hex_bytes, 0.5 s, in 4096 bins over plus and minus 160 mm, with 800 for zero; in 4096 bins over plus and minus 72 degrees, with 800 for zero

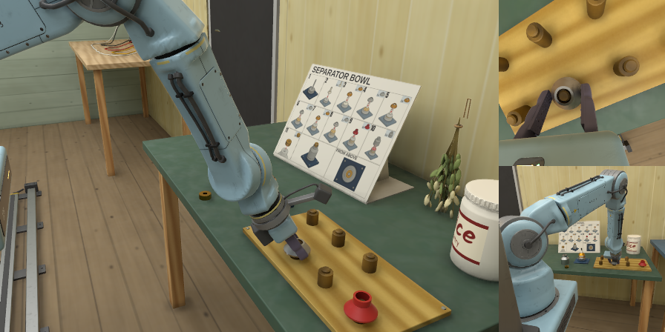R 91 422 632, 54 83 10, 19 -1 -98, 47. Base. Camera 449, 0 38 93, 100 0 0

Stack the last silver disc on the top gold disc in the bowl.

8547E77878008008007D4800800800
